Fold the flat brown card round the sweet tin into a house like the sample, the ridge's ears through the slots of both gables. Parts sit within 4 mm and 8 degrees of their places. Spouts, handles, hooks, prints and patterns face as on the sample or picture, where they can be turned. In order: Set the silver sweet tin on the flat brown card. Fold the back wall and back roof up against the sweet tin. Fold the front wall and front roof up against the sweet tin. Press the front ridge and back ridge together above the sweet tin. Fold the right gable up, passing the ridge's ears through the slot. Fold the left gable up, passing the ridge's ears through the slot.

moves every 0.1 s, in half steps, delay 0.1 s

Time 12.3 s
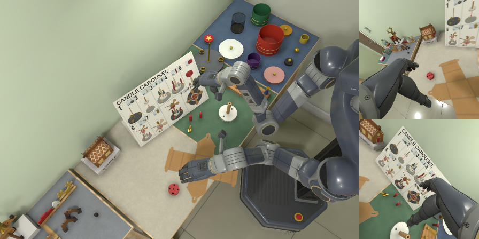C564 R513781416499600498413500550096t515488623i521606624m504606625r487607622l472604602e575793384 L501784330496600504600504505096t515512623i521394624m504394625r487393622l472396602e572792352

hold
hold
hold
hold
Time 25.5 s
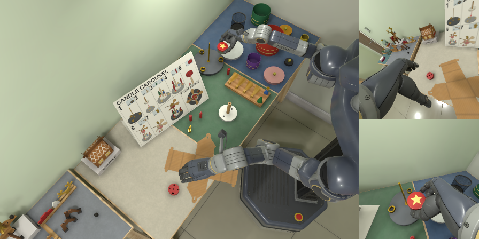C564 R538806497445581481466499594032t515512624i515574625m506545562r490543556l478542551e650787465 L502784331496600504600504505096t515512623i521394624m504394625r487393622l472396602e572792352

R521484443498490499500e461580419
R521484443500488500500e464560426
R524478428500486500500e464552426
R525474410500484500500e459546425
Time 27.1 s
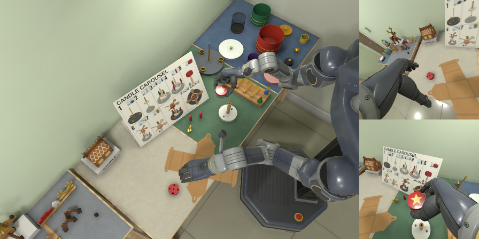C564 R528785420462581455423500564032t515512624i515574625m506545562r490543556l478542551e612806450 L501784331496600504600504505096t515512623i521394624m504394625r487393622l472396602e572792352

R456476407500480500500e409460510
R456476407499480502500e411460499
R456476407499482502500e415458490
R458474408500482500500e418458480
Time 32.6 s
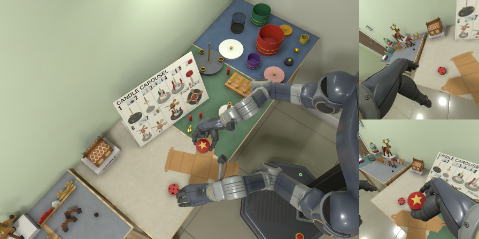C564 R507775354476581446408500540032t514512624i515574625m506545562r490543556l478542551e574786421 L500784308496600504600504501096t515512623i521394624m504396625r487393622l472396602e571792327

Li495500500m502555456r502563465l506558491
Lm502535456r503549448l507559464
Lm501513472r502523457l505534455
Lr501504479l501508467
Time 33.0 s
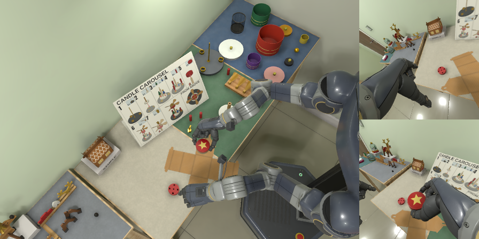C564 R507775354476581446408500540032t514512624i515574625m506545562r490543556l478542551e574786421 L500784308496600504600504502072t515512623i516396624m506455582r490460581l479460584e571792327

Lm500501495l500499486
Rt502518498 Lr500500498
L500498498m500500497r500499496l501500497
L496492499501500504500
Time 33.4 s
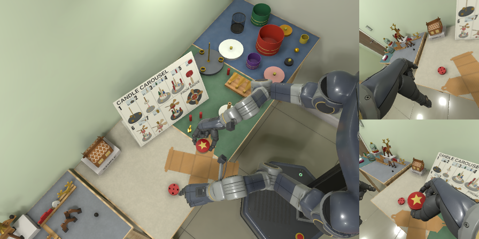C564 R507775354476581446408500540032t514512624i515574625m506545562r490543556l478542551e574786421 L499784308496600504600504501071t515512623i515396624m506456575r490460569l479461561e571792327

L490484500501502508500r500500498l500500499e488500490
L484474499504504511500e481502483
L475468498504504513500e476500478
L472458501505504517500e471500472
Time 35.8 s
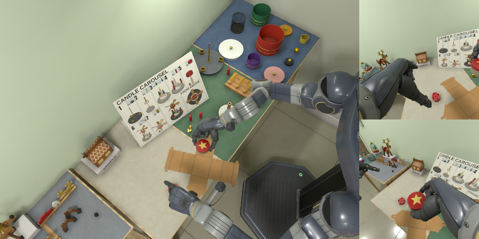C564 R507775354476581446408500540032t515512624i515574625m506545562r490543556l478542551e574786421 L487772310491589545591525469071t515512623i515396624m506456574r490460567l479461560e559790249

L527542479518496473500e537496455
L525538482516496473500e532494464
L521532482514496477500e529494469
L520526484511496482500e526496475
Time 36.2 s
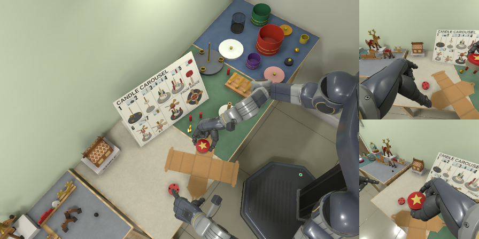C564 R507775354476581446408500540032t515512624i515574625m506545562r490543556l478542551e574786421 L493782306508582556596509474071t515512623i515396624m506456574r490460567l479461560e567790239

L516520489509496484500e519496483
L513512492508496488500e512496488
L509506494503498493500e507498493
L504502499e500498498
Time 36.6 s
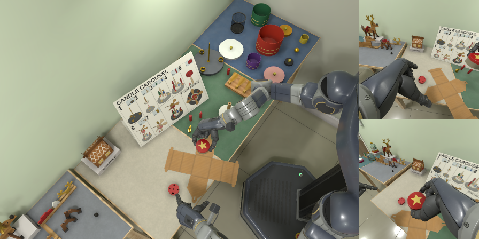C564 R507775354476581446408500540032t515512624i515574625m506545562r490543556l478542551e574786421 L496786303514577562597501477071t515512623i515396624m506456574r490460567l479461560e573789234

L502500502500500500500e498498500
hold
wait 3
L504496501
hold
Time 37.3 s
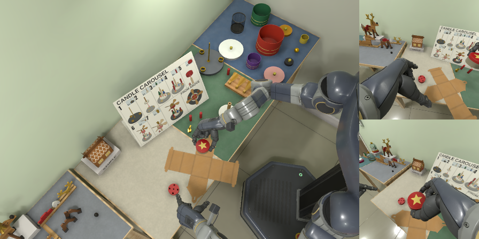C564 R507775354476581446408500540032t515512624i515574625m506545562r490543556l478542551e574786421 L496786303515577562597500477071t515512623i515396624m506456574r490460567l479461560e573789234

hold
R502516500 L504510510t500498501i500502501
R502536500 L506524521t500490501i500510501
R504554501 L509536531t500488501i500512501
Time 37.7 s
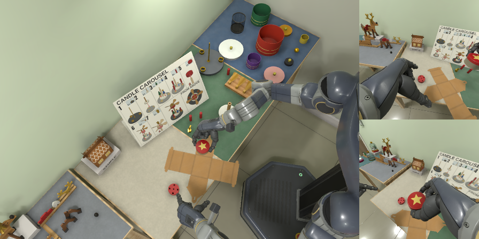C564 R507778353476581446408500540032t515512624i515574625m506545562r490543556l478542551e575787421 L496788305515577563597500477070t515512623i515398625m506456574r490460567l479461560e573790234

R504570501 L511546539t500486501i500512500
R504584499e556546495 L512556547i500510500
R502590500e559544492 L512562549t500496499i500511500
R502590500e560544486 L511564551t500498498i500511500
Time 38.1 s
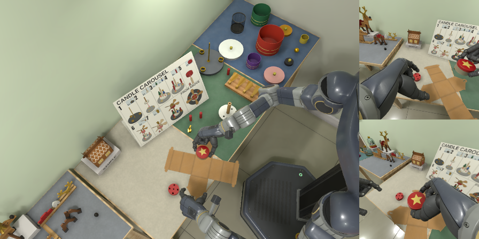C564 R507794353476581446408500540032t515512624i515574625m506545562r490543556l478542551e585796420 L498799314515577563597500477046t515496626i515413626m506456574r490460567l479461560e576796239

R504592499e560542482 L510566549t500492499i500511500
R504592501e559536478 L511570541t500489500i500512500
R502590502e555530477 L510572533t500489500i500512500
R502582500 L506566521t500489500i500506500
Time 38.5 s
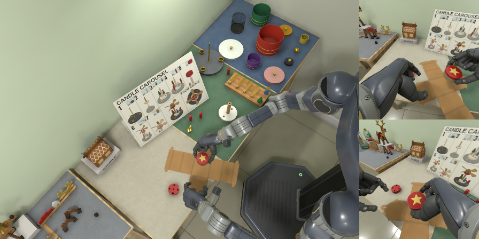C564 R507815353476581446408500540032t515512624i515574625m506545562r490543556l478542551e599806416 L500815324515577563597500477031t515488624i516428626m506456574r490460567l479461560e581803246

R502570500 L504558511t500490500i500506500
R502552500 L503542504t500490500e514508508
R502534502 L502528502t500496500i500502499
R502516502 L502512500t500490498i501513497m500500499r500500498l500500499
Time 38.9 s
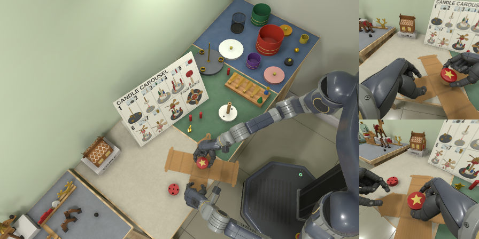C564 R507830353476581446408500540032t515512624i515574625m506545562r490543556l478542551e608810411 L501826326515577562597500477016t515476625i516435626m506456574r490460566l479461560e585806251

L502502502t500497500i500501500m501500500r500500499l501500500
Lt500492498i500506498
Lt502480494i503516494m500500497r500499498l500500498
Lt500500501i499496501m499500500r500500501l500500501
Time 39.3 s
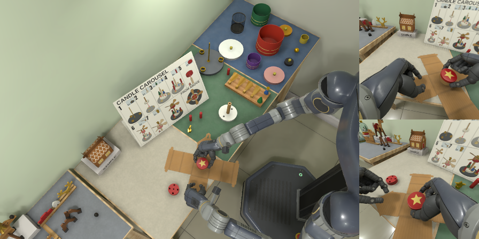C564 R507831353476581446408500540032t515512624i515574625m506545562r490543556l478542551e609811410 L501828326515577562597500477005t515469623i516441624m507456574r490460566l479461559e586807251

Lr500500501l500500501
Lt499510503m500500502
L502498498
hold
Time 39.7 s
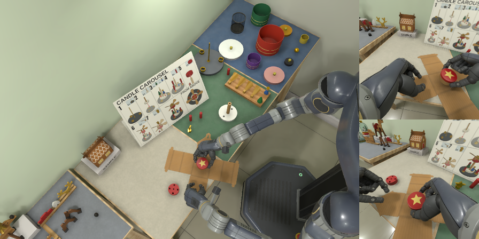C564 R507831353476581446408500540032t515512624i515574625m506545562r490543556l478542551e609811410 L501828326515577562597500477009t515470625i515437625m506456574r490460566l479461560e586807251

R502498502
hold
hold
R500510498
R498520498
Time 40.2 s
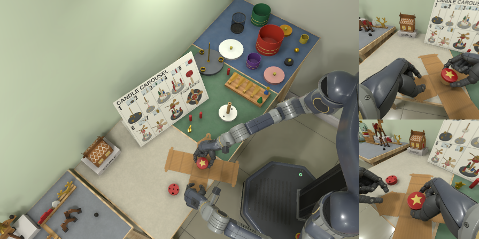C564 R507831353476581446408499540032t515512624i515574625m506545562r490543556l478542551e609811410 L501827326515577562597500477010t515471624i515436626m506456574r490460566l479461560e586807251

R500520498
R502512498
R502506500
hold
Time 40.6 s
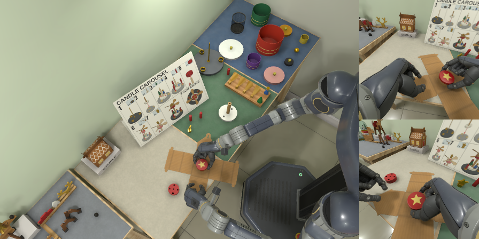C564 R507835353476581446408500540032t515512624i515574625m506545562r490543556l478542551e610811409 L501827326515577562597500477010t515471624i515436626m506456574r490460566l479461560e586807251

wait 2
Rt500509499i501491498
Rt500501500i500499500
Rt500498500i500501500
Rt500497500i500503500
Rt500497500i500503500
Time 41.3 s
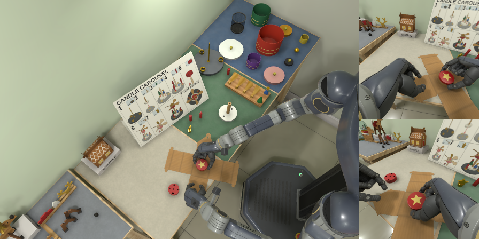C564 R507835353476581446408500540035t515511624i515575625m506545562r490543556l478542551e610811409 L501827326515577562597500477010t515471624i515436626m506456574r490460566l479461560e586807251

Rt500493500i500510500m500499503r500499502l500499501
Rt500495500i500510500m500499507r500496503l500500503
Rt500499500m500498508r500498506l500499503
Rm500499507r500499504l501498506
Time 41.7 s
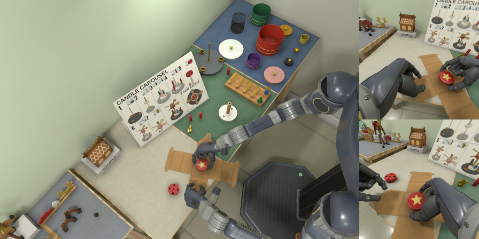C564 R507835353476581446408500540044t515505624i515584625m506544565r490542557l478541552e610811409 L501827326515577562597500477010t515471624i515436626m506456574r490460566l479461560e586807251

Rm500500505r500500503
Rr500501504l500500503
Rm500501502l500500502
R500488500
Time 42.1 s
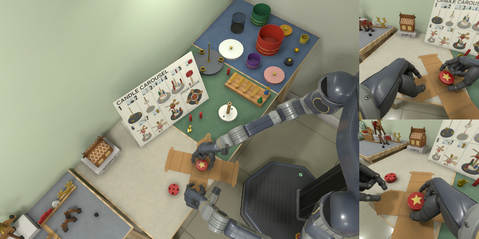C564 R507835353476581446408500540044t515506624i515587625m506543573r490540562l478539558e610811409 L501827326515577562597500477010t515471624i515436626m506456574r490460566l479461560e586807251

R498468500m500500501r500500502e477488518
R485456505505496495500l501500501e443474536
R457456509514490489500r500499501e402452543
R433468511522486488500e378432537
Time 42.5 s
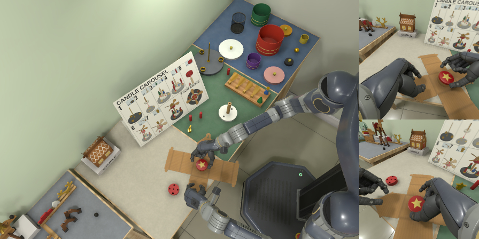C564 R505829353478582447408500539044t515506624i515587625m506543574r490541565l478539559e604809413 L501827326515577562597500477010t515471624i515436626m506456574r490460566l479461560e586807251

R417488512526486485500e379422518
R415502512526486483500e392424498
R421506513524486486500e408430483
R437504513521488490500e429442478
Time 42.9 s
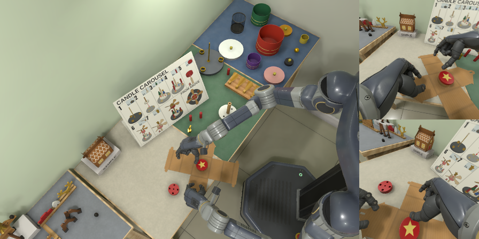C564 R488827356494592462404505529044t515506624i515587625m506543574r490540566l479539559e578793417 L501828326515577562597500477010t515471624i515436626m506456574r490460566l479461560e586807251

R455502510515492493500
R475500506508496497500
R492500501
R500500502502500500500
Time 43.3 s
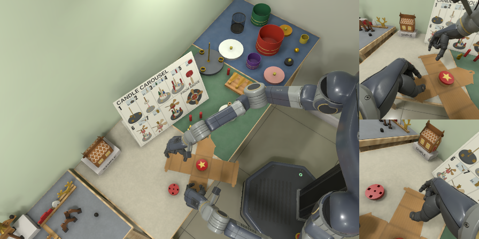C564 R477827359502596472403509523044t515506624i515587625m506543574r490540566l479539559e567783413 L501827326515577562597500477010t515471624i515436626m506456574r490460566l479461560e586807251

hold
hold
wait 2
R504500501
hold
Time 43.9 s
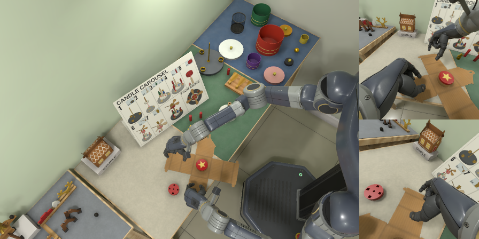C564 R477828359502596473403509523044t515506624i515587625m506543574r490540566l479539559e566783413 L501827326515577562597500477010t515471624i515436626m506456574r490460566l479461560e586807251

R502500500
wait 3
Rt500498500i500503500
Rt500493501i500509501
Rt500486500i500515500
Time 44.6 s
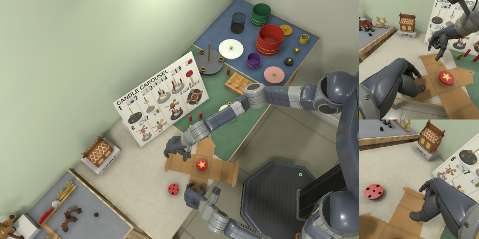C564 R477828359502596473403509523044t515506624i515587625m506543574r490540566l479539559e567783413 L501827326515577562597500477010t515471624i515436626m506456574r490460566l479461560e586807251

Rt501484498i501515498
hold
hold
hold
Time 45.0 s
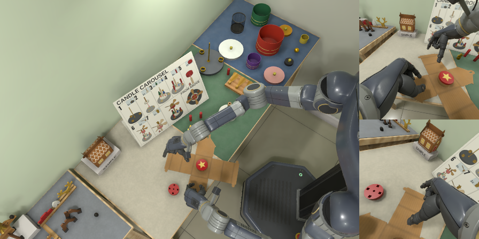C564 R477828359502596473403509523069t515490623i515604624m506543574r490540566l479539559e567783413 L501827326515577562597500477010t515471624i515436626m506456574r490460566l479461560e586807251

hold
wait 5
R498502502t500510502i500490502 L503502506
R496504503t500516501i500483499 L504504511
R496504503t499517496i499484497 L505508515
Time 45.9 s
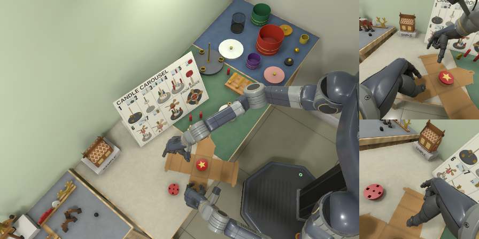C564 R477828359502596473403509523069t516490623i515604624m506543574r490540566l479539559e566783412 L501828326515577562597500477010t515471624i515436626m506456574r490460566l479461560e586807251

R496504501t499513492i499488490 L505510515
R494504501t501513483i501488484 L507510517
R494504503t501510486i501489487 L507510517
R496506503t501510492i501492494 L505510517
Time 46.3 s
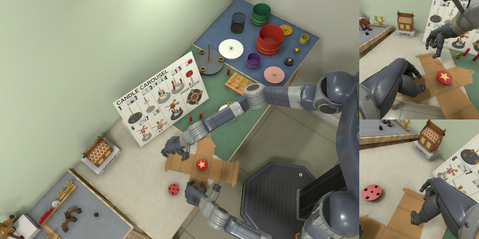C564 R476830359502596473403509523038t516510616i515582615m506543574r490540566l479539559e566783412 L502830330515577562597500477010t515471624i515436626m506456574r490460566l479461560e586808253

R496506503t499503499i500499500m500500499 L505508517
R496506503t500501499i501497499m501500500 L507508517
R496504501t500501498i501497498m501500500 L507510519
R496504501t500505498i501493497m500500498r500500498l500500498 L505510519
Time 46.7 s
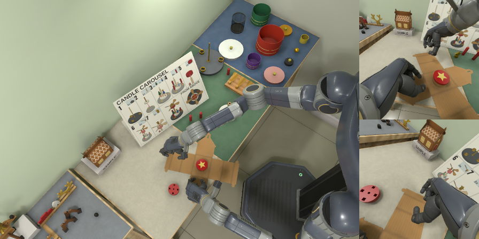C564 R474831360502596473403509523026t516518608i516575609m506543574r490540566l479540559e566783411 L502832333515577562597500477010t515471624i515436626m506456574r490460566l479461560e586809255

R496504503t501503500i500499500m499500500r500500501l500499500 L505510517
R496504503t500503499i500497499m499500500r500500499 L505510515
R496506501t501500500i499502501m500500501r500500501l500500501 L507508515
R496506501m500500501 L506508511
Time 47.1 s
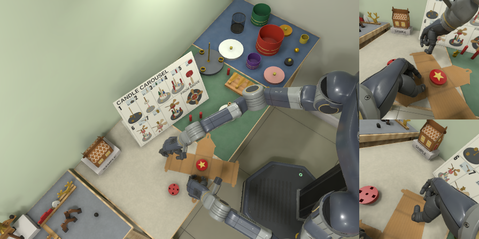C564 R473832360502596473403509523021t517522606i517571607m506543573r490540566l479539559e565782410 L503835338515577562597500477010t515471624i515436626m506456574r490460566l479461560e586809257

R496506503i500502501 L503508508
R496506503i500501500 L503506504
R496506501 L502502502
R496506501 L502502502
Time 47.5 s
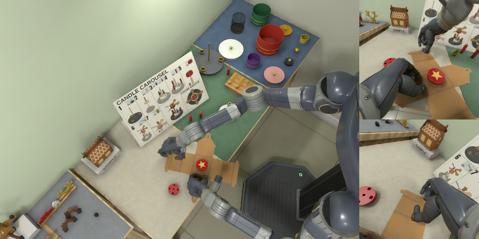C564 R472834360502596473403509523021t517521606i517572608m506543574r490540566l479539559e565782409 L504837339515577562597500477010t515471624i515436626m506456574r490460566l479461560e587810258

R496508503 L502504502
R496512503 L502504502
R494516503 L502506502
R494518501 L503508504t499500500
